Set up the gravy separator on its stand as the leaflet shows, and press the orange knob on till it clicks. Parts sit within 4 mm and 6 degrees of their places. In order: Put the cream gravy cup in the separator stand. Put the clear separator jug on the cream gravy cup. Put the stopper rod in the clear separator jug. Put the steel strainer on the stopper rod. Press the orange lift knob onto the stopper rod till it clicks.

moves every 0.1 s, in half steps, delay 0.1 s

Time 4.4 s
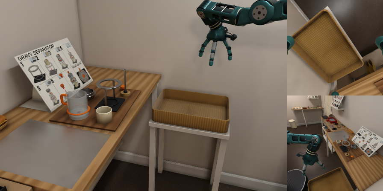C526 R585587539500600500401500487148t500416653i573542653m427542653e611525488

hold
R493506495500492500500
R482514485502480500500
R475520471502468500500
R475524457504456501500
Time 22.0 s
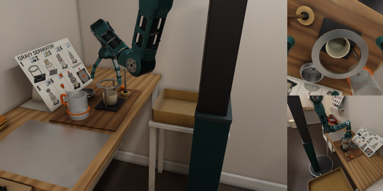C526 R456604521498600497464497407148t500417653i572541653m429541653e495568462

R441496445502474498500t500510500i491495500m509495500
R433502435502472500500t500506500i491495500m510494500
R427508430502470500500t500504500i491495500m510494500
R429510432500468500500t500504500i497498500m504498500
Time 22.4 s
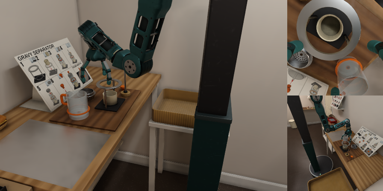C526 R443604510500600499482499402120t500432653i559534653m441534653e492568458

R432510437500470500500t500506500i497498500m503498500
R443508445500474502500t500498500i497498500m504498500
R453506455500480502500t500502501i489494500m511493500
R466506465498484500500t500502500i499499500m501500500
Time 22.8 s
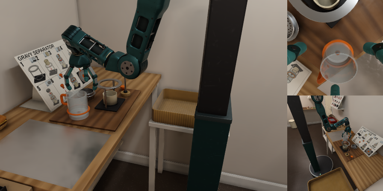C526 R428606496500600500504500400108t500436653i553531653m447530653e488567455

R476504475498488500500t500505500i497498500m502499500
R488502488500494502500t500503499i504502500m495503500
R496500497
hold
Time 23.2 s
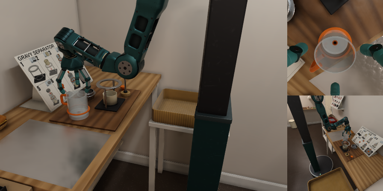C526 R423607490501600500513500401100t500439653i549528653m451528653e485567454

hold
R500516500
R500534500
R502542500
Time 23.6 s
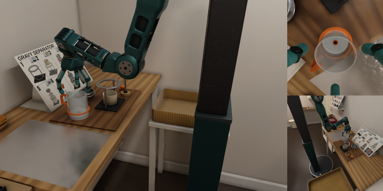C526 R423608491500600500513500401103t500440652i552530653m448530653e486567454

R502542500500498500500
R500536498
R500526498
R500514500
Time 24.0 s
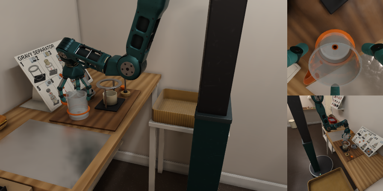C526 R423617490500600500514500401103t500440652i552530653m448530653e488568453

hold
hold
hold
Rt500506500i497498500m504498500
hold
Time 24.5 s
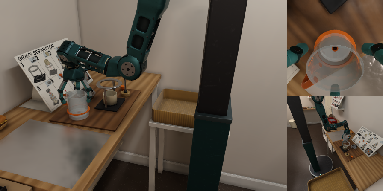C526 R423618490500600500514500401103t500440652i552530653m448530653e488568453

Ri496498500m504498500
Ri496498500m504498500
Ri496498500m504498500
Rt500502500i496498500m504498500
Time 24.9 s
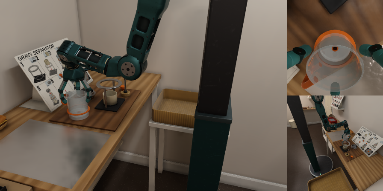C526 R423618490500600500514500401093t500446652i548528653m452528653e488568453

Rt500504500i496498500m504498500
Rt500505500i496498500m504498500
Rt500505500i496498500m499500500
Rt500504500i495497499m505497499
Rt500510499i486492498m514492498
Rt500517497i478488495m523487495
Rt500518497i478487495m523487495
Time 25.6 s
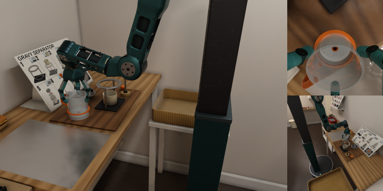C526 R423618490500600500514500401083t500450652i543525653m456525652e488568453

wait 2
R500474500
R502446502
R510426514
R522414526500502500500
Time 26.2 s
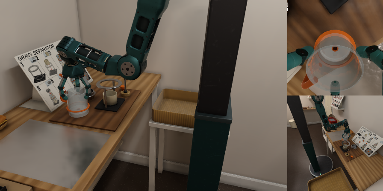C526 R423613491500600500514500401083t500450652i543525653m456525652e487567454

R531406530
R537406531500500502500
R546414539
R555428546
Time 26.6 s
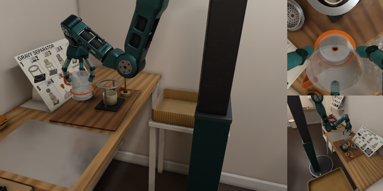C526 R429593497499600500513500401083t500450652i543525653m456525652e486567456

R567458559
R573488568500502498500
R574506564
R566512553500502498500
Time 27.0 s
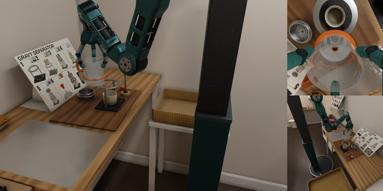C526 R443584509499600500512500401083t500450652i543525653m456525652e489567462

R552512540
R536510525
R518506511
R506502503500502500500
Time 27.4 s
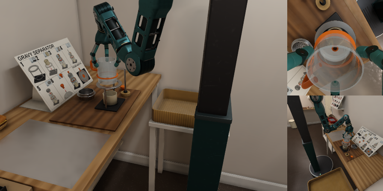C526 R454586517499600499511499401083t500450652i543525652m456525652e494568463

hold
hold
hold
R500500500502500500500
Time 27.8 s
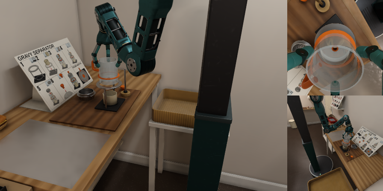C526 R456587518499600499511499401083t500450652i543525653m456525652e495568463

R500504500
R500506498
R500508498
R500510500
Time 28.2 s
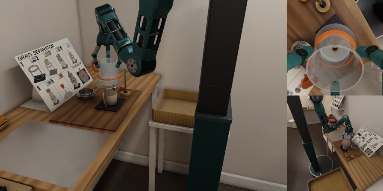C526 R456588518499600500511500401083t500450652i543525652m456525652e495568462

R500510500
R500510500
R500510500
R500510500
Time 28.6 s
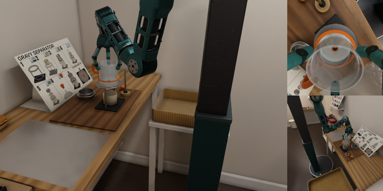C526 R456590518499600500511500401083t500450652i543525653m456525652e496569461

R500508500i478489495
R500508500i478489495
R500510498i478489495
R500510498i478489495
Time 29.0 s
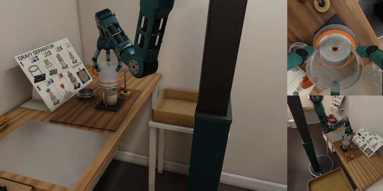C526 R456592518499600500511500401083t500450652i543525652m456525652e497569460

R500510500i478489495
R500508500i478489495
R500508500i478489495
R500510500i478489495
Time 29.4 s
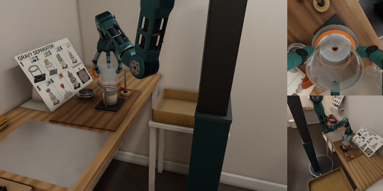C526 R456595518499600500511500401083t500450652i543525652m456525652e498569459

R500510500i478489495
Ri478489495
Ri478489495
Ri478489495
Ri478489495
Rt500513498i483492497m517490497
Rt500504500i494497500m506497500
Rt500499500i501500500m499500500
Rt500499500i501501500m499501500
Rt500498500i501501500m499501500
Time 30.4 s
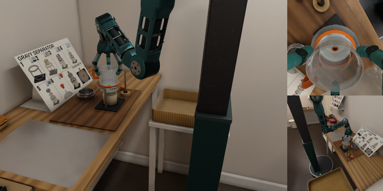C526 R456596518499600500511500401087t500448652i544525653m455526653e499569458

Rt500498500i502501500m498501500
Rt500495500i505503500m495503500
Rt500494500i507504500m494503500
hold
Rm498501500
hold
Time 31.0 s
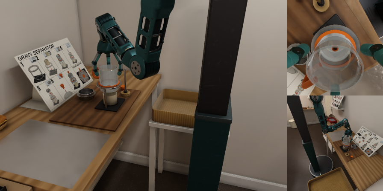C526 R456596518499600500511500401100t500442652i550529653m449529653e499569458

hold
R500476500
R502454502
R507450516500504500500
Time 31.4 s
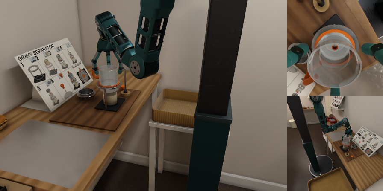C526 R456593518499600500511500401102t500441652i551530653m449530653e498569459

R515460531500510500500
R527472556500518502500
R539484576499524504500
R546500584500526502500
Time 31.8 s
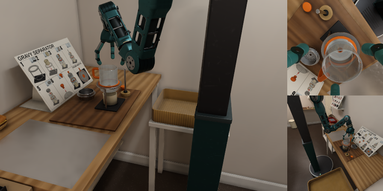C526 R460585527498600500501500400102t500441652i551530653m449530653e494567466

R549514580500526500500
R544532559500522498500
R536544537501516496500
R527544519501510494500
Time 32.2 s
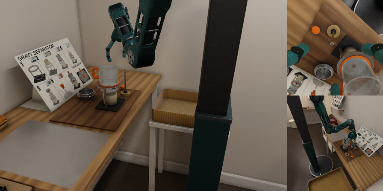C526 R470590542498600499483499401102t500441652i551530653m449530653e495565474

R519534509501506496500
R508520503
R502506500
hold
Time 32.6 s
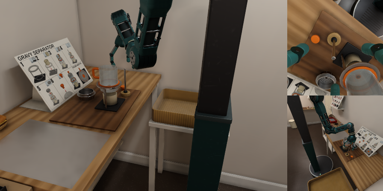C526 R474596544500600500479500402102t500441652i551530653m449530653e497565473

hold
R496516501502502500500t500504500i498499500m502499500
R493534503t500509500i493496500m507496500
R496542501500502500500t500512500i490494500m510494500
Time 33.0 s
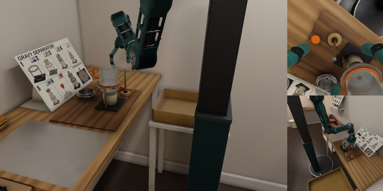C526 R473599544500600500479500402099t500443652i551529653m450529653e497566473

R498544502t500510500i490494500m510494500
R500544502t500511500i490494500m510494500
R500542500t500511500i490494500m510494500
R500536498t500512500i489494500m511494500
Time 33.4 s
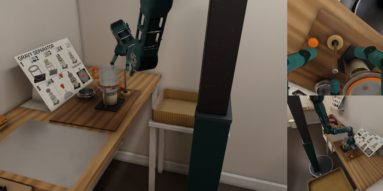C526 R473607545500600500478500402075t500455653i540523653m460523653e498566471

R500528498t500512500i489494500m511494500
R500514500t500512500i489494500m511494500
R500504500t500511500i489494500m511494500
Rt500503499i495497499m504497499
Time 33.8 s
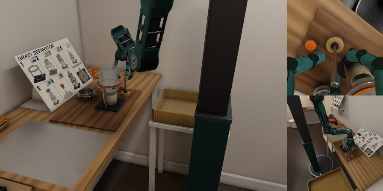C526 R473613544500600500478500402041t500473653i526515653m474515653e499567469

Rt500509497i489494496m511494496
Rt500504500i496498500m504498500
Rt500503501
Rt500502502i499499502m501499502
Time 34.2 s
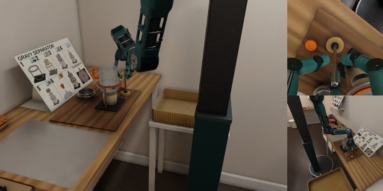C526 R473613544500600500478500402024t500480652i517510651m483510651e499567469

Rt500504500i496498500m503498500
Rt500505500i495497500m505497500
Rt500505500i495497500m505497500
Rt500505500i496498500m504498500
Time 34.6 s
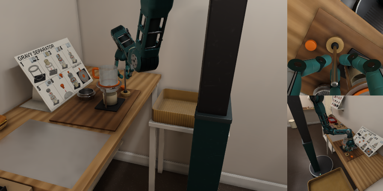C526 R473613544500600500478500402018t500484652i515509652m485509652e499567469

Rt500505500i495497500m505497500
Rt500505500i495497500m505497500
Rt500505500i495497500m505497500
Rt500504498i495497497m505497497
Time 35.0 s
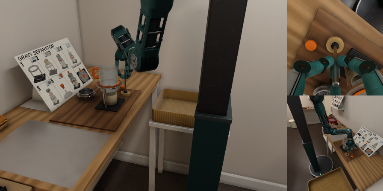C526 R473613544500600500478500402006t500489653i510506653m490506653e499567469

Rt500509494i487493491m513493491
Rt500515490i481489485m520489485
Rt500515491i480489486m520488486
hold
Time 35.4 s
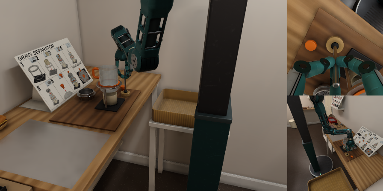C526 R473613544500600500478500402003t500491652i509505652m491505652e499567469

hold
R500474500
R498450500
R494434491502496498500
R485426479503492496500
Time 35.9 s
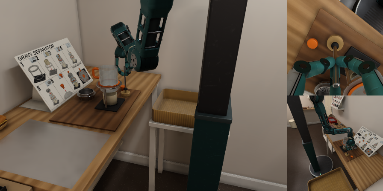C526 R473609544500600500478500402003t500491652i509505652m491505652e498567470

R479416468505488493500
R475408461510486492500
R477404459512484490500
R481404460512484488500
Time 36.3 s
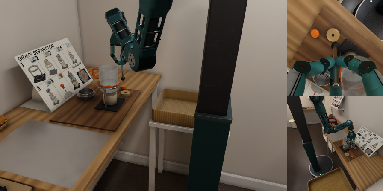C526 R470592540503600505485505401003t500491652i509505652m491505652e495566470

R481404460512484490500
R477408457512484490500
R466424443512484492500
R454444429509482494500
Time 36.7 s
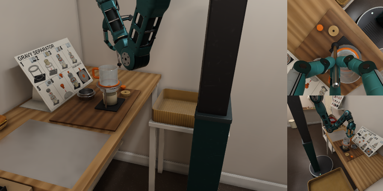C526 R464569530510598517499517402003t500491652i509505652m491505652e488565470

R449474420505482495500
R453502422501482496500
R473532459492484501500
R496552499483486505500
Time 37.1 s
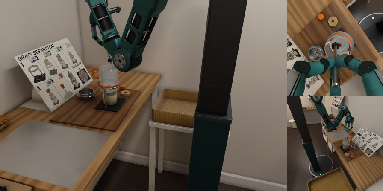C526 R454563514511597523513522403003t500491652i509505652m491505652e483565463

R509560520479486506500
R510560524481486507500
R508556522481488507500
R507552516482488507500
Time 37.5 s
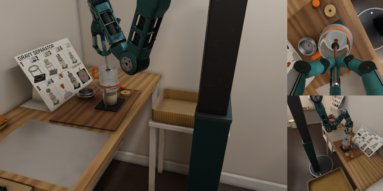C526 R454575515505599511523509403003t500491652i509505652m491505652e490567463

R504540511487490506500
R503530507491494504500
R503514505
hold
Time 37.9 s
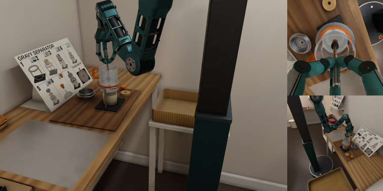C526 R455584518501600500529500404003t500491652i509505652m491505652e495568463

hold
R500500500
R500500500500498500500
R500502502498498500500
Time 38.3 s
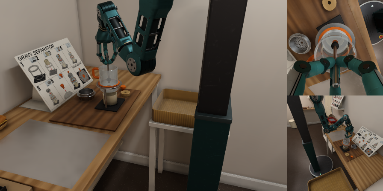C526 R455585518500600500530500404003t500491652i509505652m491505652e495568463

R502504502
R502506502498500500500
R500508500
R500508500
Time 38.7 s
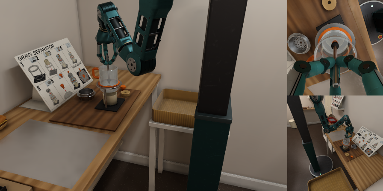C526 R455586518501600499530498405003t500491652i509505652m491505652e495568463

R500510500
R500510500
R500508498
R500508500
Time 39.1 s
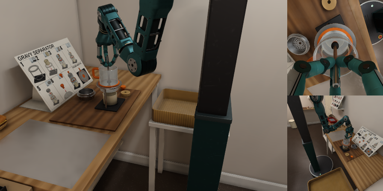C526 R455588518501600498531498405003t500491652i509505652m491505652e496568462

R500508500
R500508500
R500510500
R500510500
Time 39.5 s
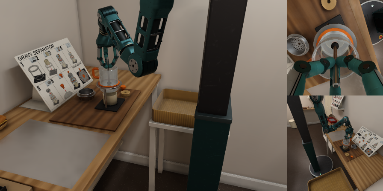C526 R455590518501600498531498405003t500491652i509505652m491505652e497569461

R500508500
hold
hold
hold
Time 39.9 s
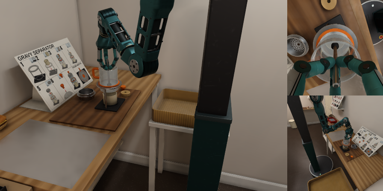C526 R455592519501600499531498405004t500491652i509505652m491505652e498569461

R500500500t500507496i490495494m511494493
Rt500501500i499500500m501500500
Rt500499500i501500500m499500500
Rt500498500i501501500m499501500
Rt500498499i501501499m499501499
Rt500498499i502501499m498501499
Rt500495500i505503500m495503500
Rt500495501m496502501
R500500498t500496501i503502501
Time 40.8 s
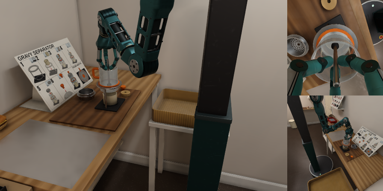C526 R455592519501600498531498405012t500486651i512507652m487507652e498569461

hold
hold
hold
R500476500t500494500i504502500m495503500
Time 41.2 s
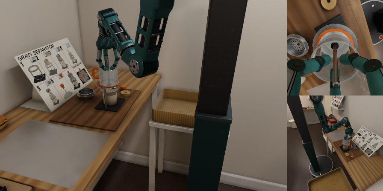C526 R455592518501600498531498405019t500483652i516509653m485509653e498569461

R500450500t500489500i509505500m491505500
R500438502t500485500i513508500m486508500
R497440506500498500500t500483500i516509500m485509500
R479460525500496500500t500482500i516509500m484509500
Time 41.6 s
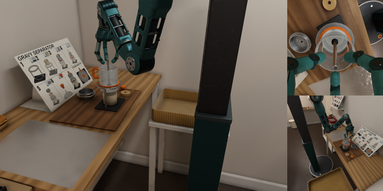C526 R455581519500600499531499405043t500470652i525515653m475515653e494567464

R459484545500492498500t500482500i516509500m484509500
R444510561501490496500t500484500i515509500m485509500
R433532565500490498500
R433554557500490500500
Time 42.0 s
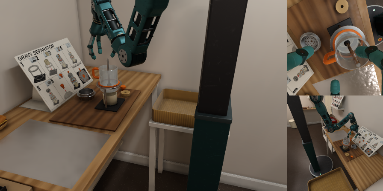C526 R448579527502600499535498407082t500450653i542524653m458524653e487563473

R435568545502492502500
R440580530502492502500
R444588518502494502500
R450592507501494504500
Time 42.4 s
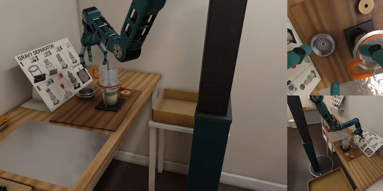C526 R433595538503600498542497409093t500445653i548527653m453527653e481559478

R453594502
R462588497503496505500
R470576495503496505500
R482560497
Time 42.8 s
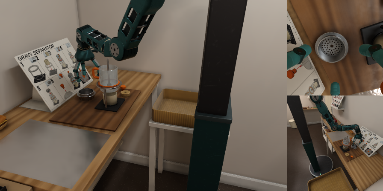C526 R423614539501600499546498411093t500445653i548528653m453527653e478558478

R492544499502498502500
R496524497502498502500
hold
hold
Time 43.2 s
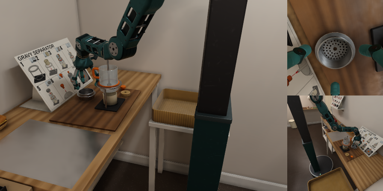C526 R421622538500600499547499412093t500445653i548528653m453527653e477558478

hold
R500516498
R498532498502502500500
R498538498
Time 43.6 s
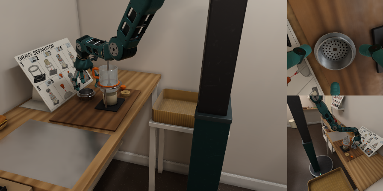C526 R421625538500600500547500411093t500445653i548528653m453527653e477558478

R500536500
R500532500
R500524500
R500512498
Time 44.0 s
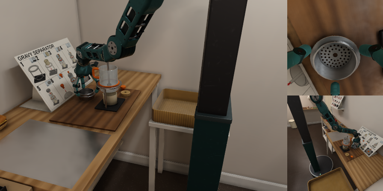C526 R421631538500600500546500411093t500445653i548527653m453527653e476557479

hold
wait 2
Rt500505500i496498500m504498500
hold
Rt500505500i496498500
